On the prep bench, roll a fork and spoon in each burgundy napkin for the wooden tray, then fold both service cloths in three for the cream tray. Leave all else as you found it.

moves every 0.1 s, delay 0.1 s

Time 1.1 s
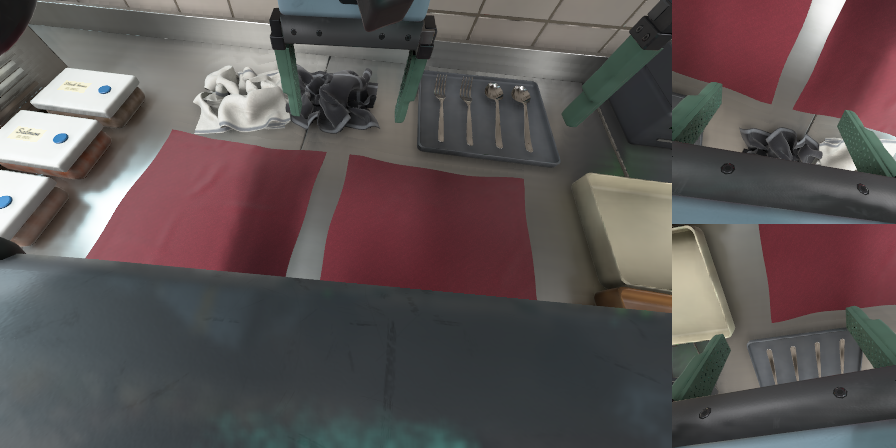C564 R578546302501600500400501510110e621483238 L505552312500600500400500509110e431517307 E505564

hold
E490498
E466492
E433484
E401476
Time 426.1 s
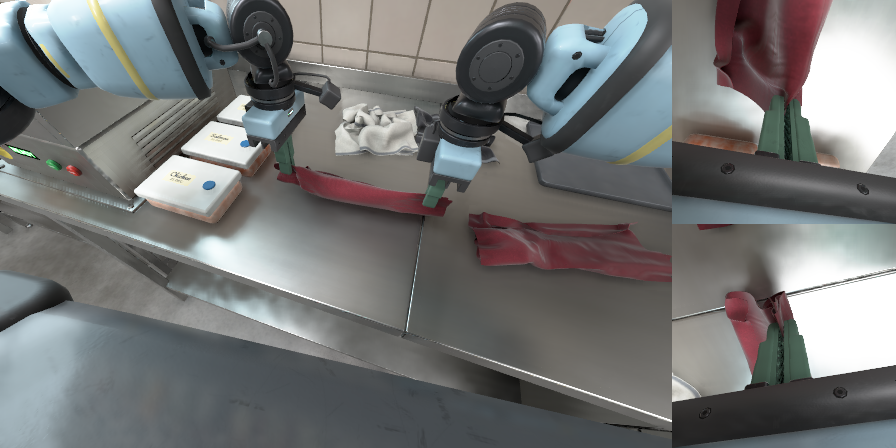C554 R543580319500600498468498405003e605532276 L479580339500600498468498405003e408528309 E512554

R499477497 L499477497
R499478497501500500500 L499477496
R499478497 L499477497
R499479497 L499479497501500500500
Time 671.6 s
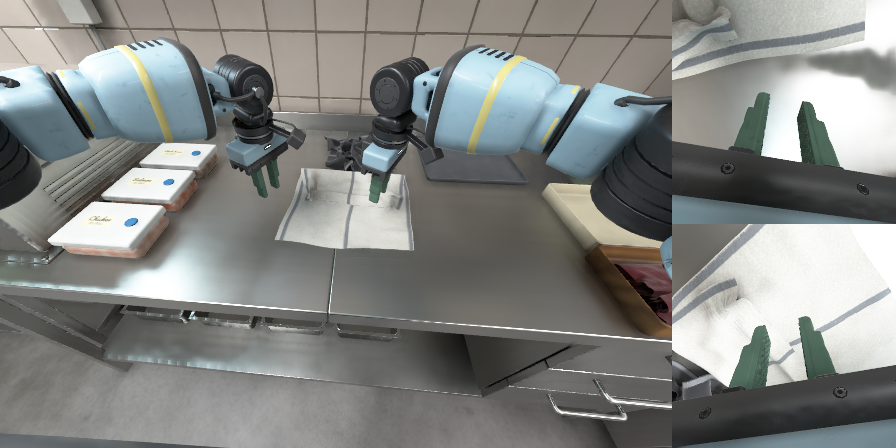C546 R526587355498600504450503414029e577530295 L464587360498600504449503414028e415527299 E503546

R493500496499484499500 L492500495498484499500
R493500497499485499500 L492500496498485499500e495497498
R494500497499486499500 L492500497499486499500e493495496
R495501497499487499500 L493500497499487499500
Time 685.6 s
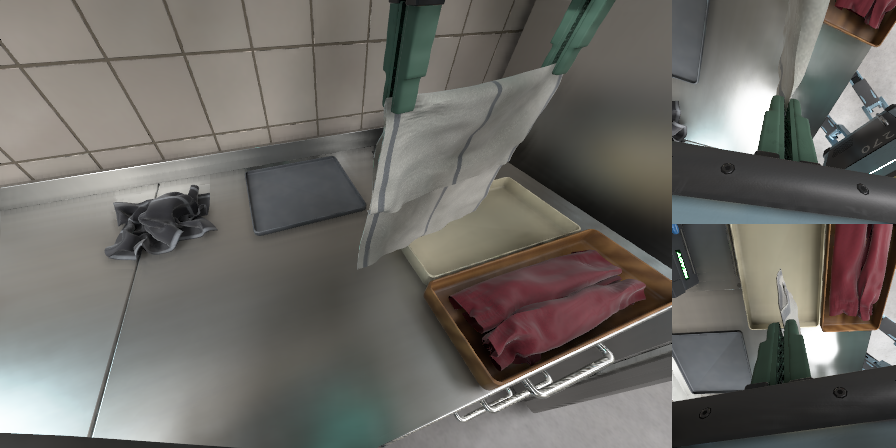C546 R573524341500600500547500412003e599503277 L516523310500600500547500412003e447486280 E503546

B513474458
B511479465
B508484473
B506490482
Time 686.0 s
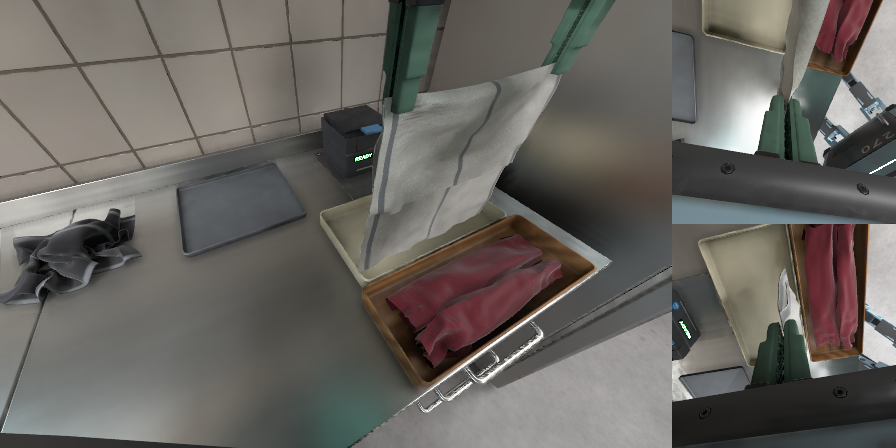C546 R573524341500600500547500412003e599503277 L516524310500600500547500412003e447486280 E503546

hold
hold
hold
hold
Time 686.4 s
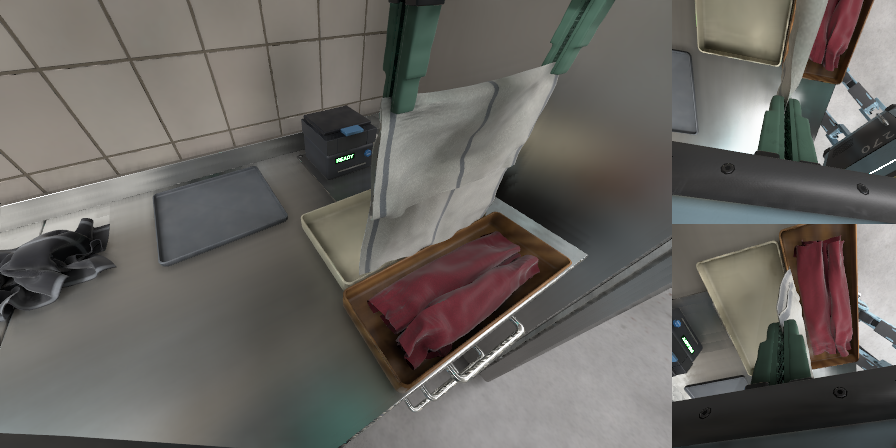C546 R573524341500600500547500412003e599503277 L516523310500600500547500412003e447486280 E503546

hold
hold
hold
hold
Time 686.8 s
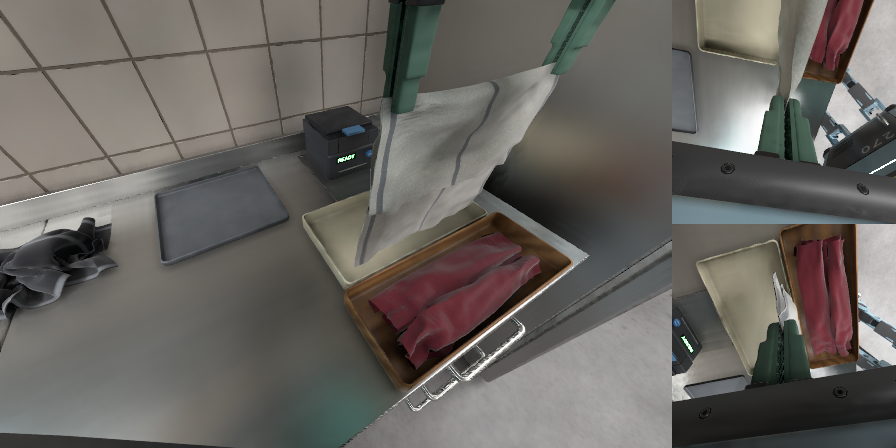C546 R573524341500600500547500412003e599503277 L516523310500600500547500412003e447486280 E503546

hold
hold
E497503
E494506
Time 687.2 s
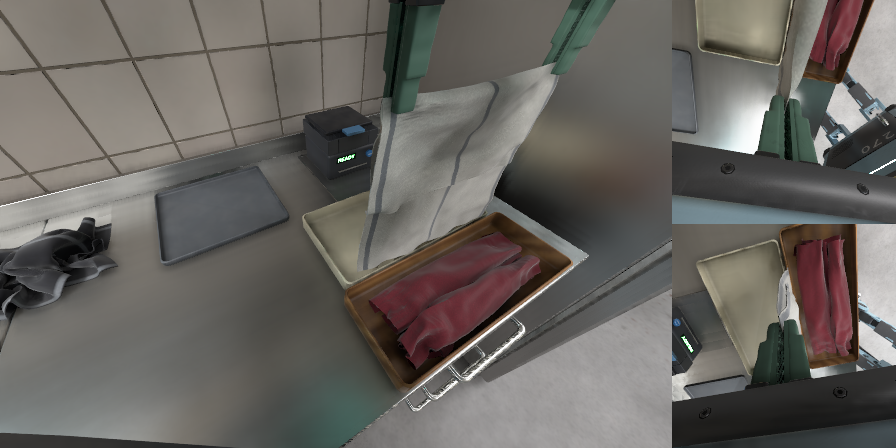C546 R573524341500600500547500412003e600503277 L516523310500600500547500412003e447486280 E503546

E493506
hold
hold
hold
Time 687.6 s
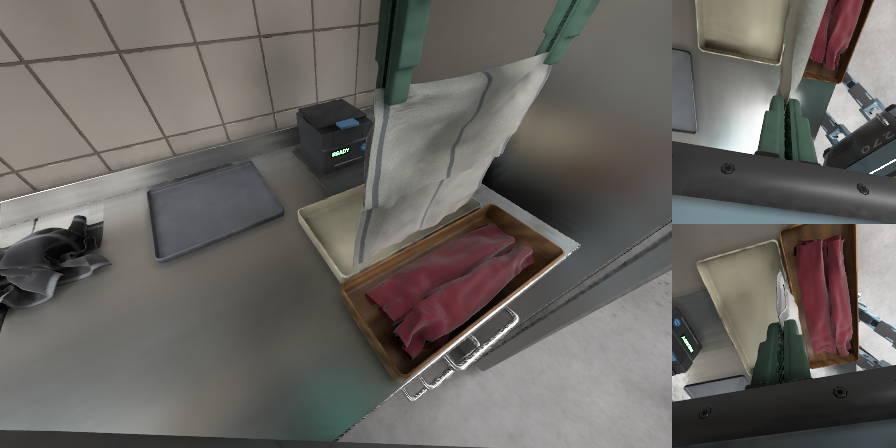C547 R570523343500600500549500413003e598503280 L514523311500600500549500413003e446486279 E502547

hold
hold
hold
hold
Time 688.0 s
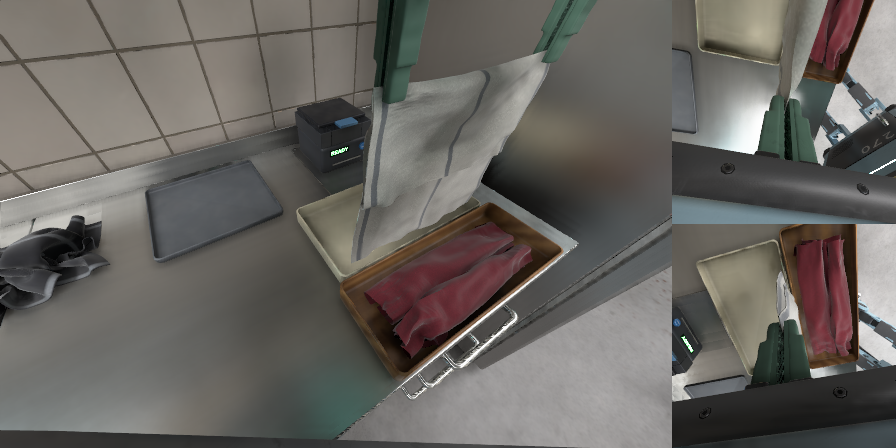C547 R570523343500600500550500413003e598503280 L514523311500600500550500413003e446486279 E501547

hold
hold
hold
hold
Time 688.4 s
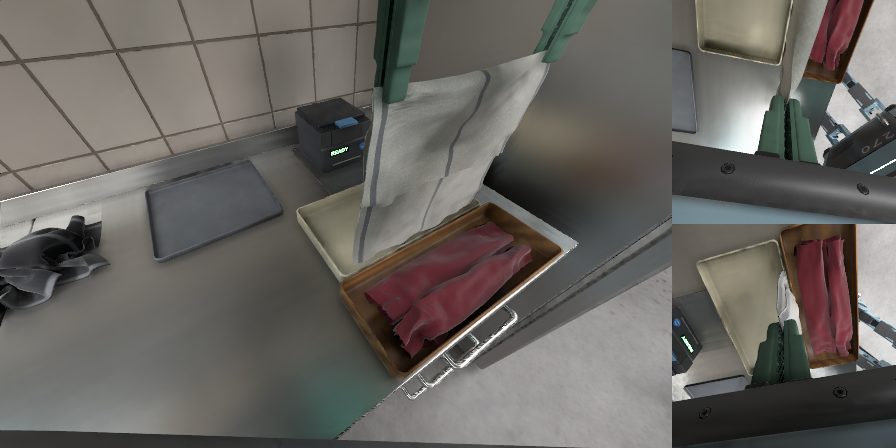C547 R570523343500600500550500413003e598503280 L514523311500600500550500413003e446486279 E501547

hold
hold
hold
R501503502 L501503502
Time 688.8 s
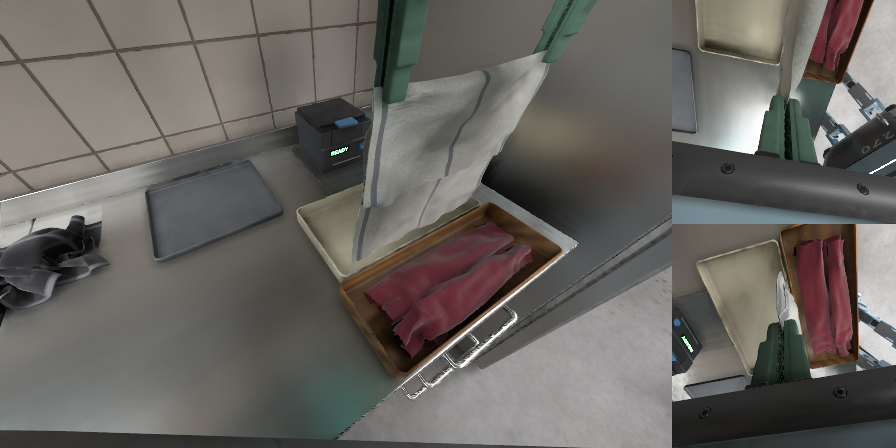C547 R570523343500600500550500413003e598503280 L514523311500600500550500413003e446486279 E501547

R501507504 L501507504
R501509505 L501509505
R501510505 L501510505
R501511505 L500511505
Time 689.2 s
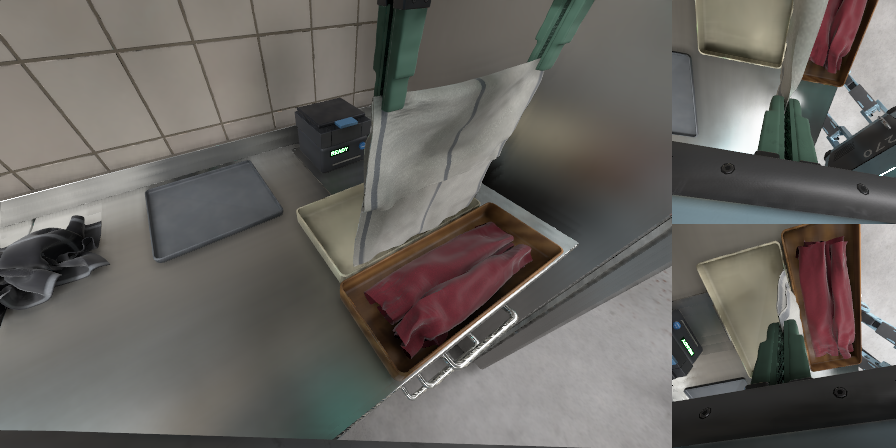C547 R570526344500600500549500413003e598504281 L515526312500600500550500413003e446487280 E501547

R500511506 L500512506
R500512506 L500512506
R499514507 L500513506
R499515507 L499514507
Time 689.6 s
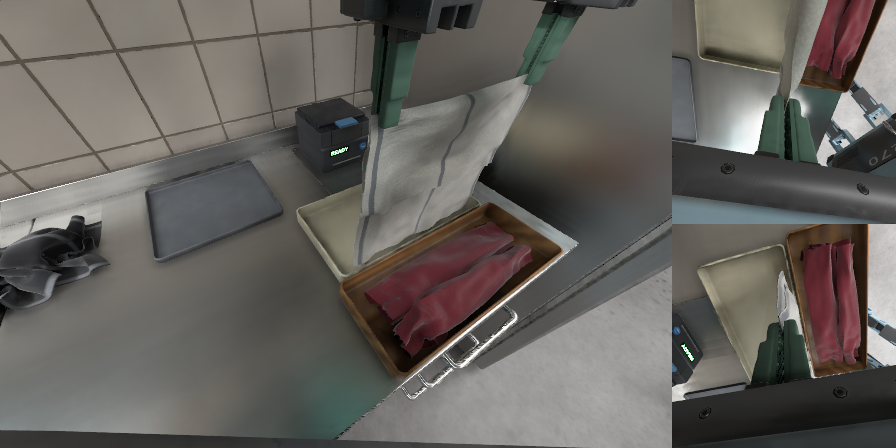C547 R571532347500600500549500413003e599507282 L515531315500600500550500413003e446489282 E501547

R498514508 L498515509
R495513511 L495514512
R491512515 L492513515
R489512517 L489512517
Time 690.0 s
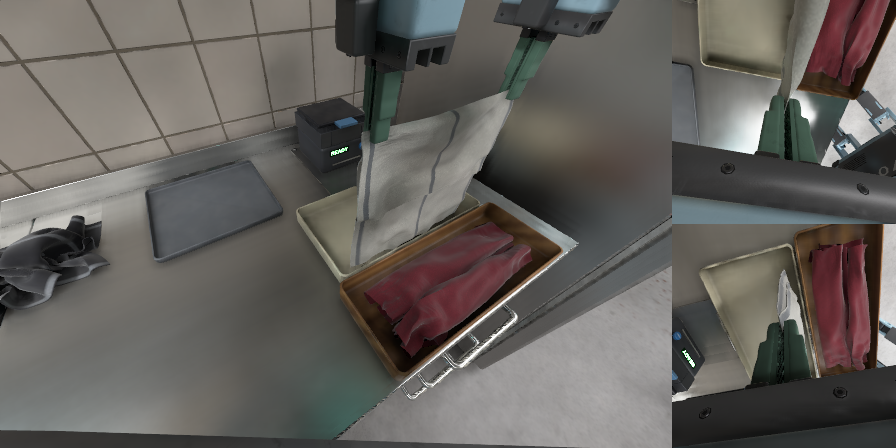C547 R569538351500600500550500413003e597510285 L513538320500600500550500413003e445492284 E501547

R488514518501500501500 L489514517501500500500
R489515518502500501500 L489515518502500501500
R490516518502500501500 L490516517502500502500
R489517518503500501500e486506507 L490517518503500501500
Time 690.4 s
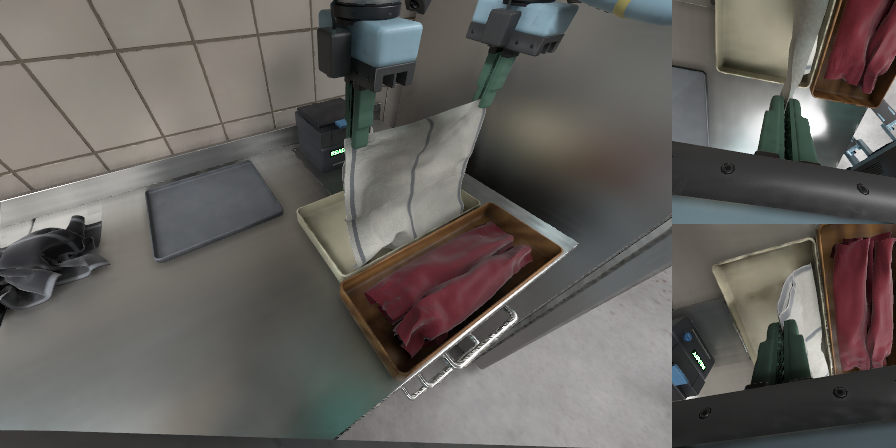C547 R564544359499600501550502413003e590513289 L508544327499600502549502413003e442496287 E501547

R489519518503500501500e487507506 L489519518503500501500
R489520518503500502500 L489520518503500502500
R489521518503500502500 L489521518503500502500e498506504
R489522518503500502500 L489522518503500501500
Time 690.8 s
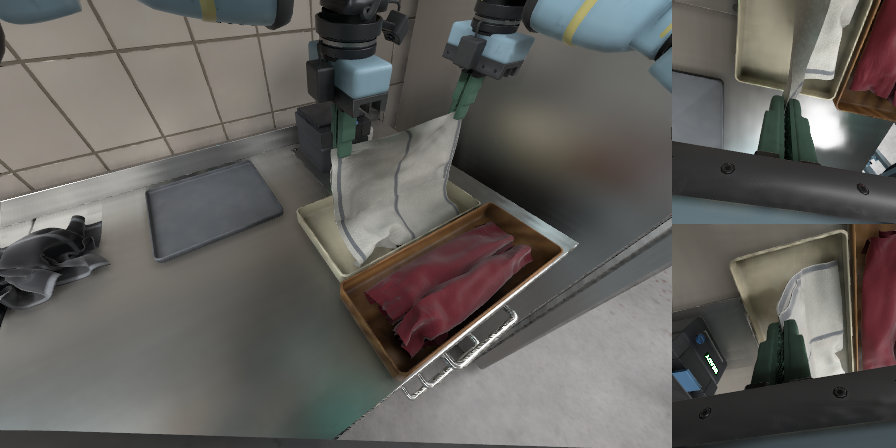C547 R559553367497600506549507413003e583517292 L503553335497600506549507413003e441500290 E501547

R489522517503500502500 L489522517503500501500
R490523516503500502500 L490524516503500502500
R491524515504500502500 L492525514503500502500
R494524511505500502500 L495524510504500502500
